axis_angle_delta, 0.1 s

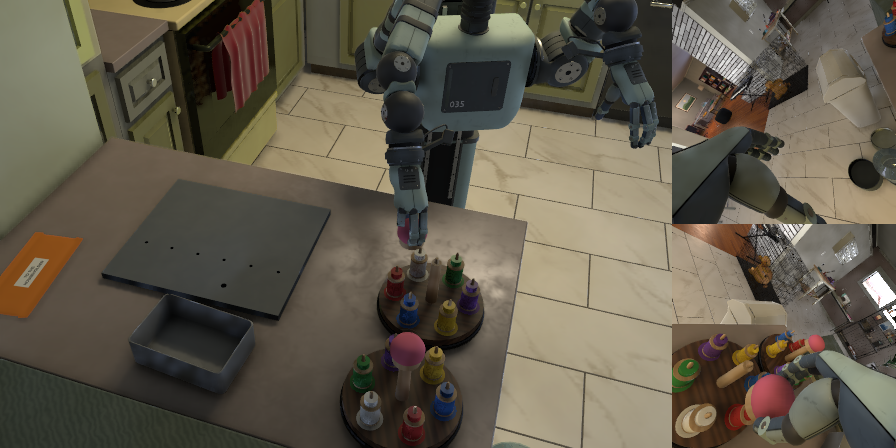R 565 -223 173, -1 0 -100, 100 0 -1, 45, tips 13 10 104, 20 69 105, 6 67 105, -8 36 47. L 447 169 280, 0 0 -100, -96 -29 0, 81, tips 13 10 103, 18 -89 104, 3 -89 105, -11 -90 102. Base. Camera 1383 -436 910, -75 7 -66, 9 100 0

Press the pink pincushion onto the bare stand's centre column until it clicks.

right position: 2.2 2.5 0.5; rotation: 0.11 -0.21 0.97 2.2; gripper: 3.0; thumb: 0.1 1.4 -0.2; index: -0.1 -0.7 -0.1; middle: 0.0 -0.9 -0.2; ring: 0.0 0.0 0.0
left position: 0.0 0.0 0.0
base: 0.0 0.0 0.0
